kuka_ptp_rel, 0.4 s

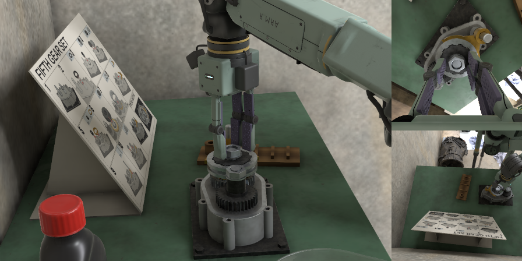R joints -101 111 59 126 55 101 -10, 500 157 131, 0 0 -100, -41 -91 0, 39. Torso joints 568. Base. Camera 196 985 527, 37 -84 -39, -92 -38 -5

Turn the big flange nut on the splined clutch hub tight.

PTP_REL {A1 -0.08, A2 0.12, A3 0.27, A4 -0.04, A5 -0.11, A6 -0.25, A7 -49.53}
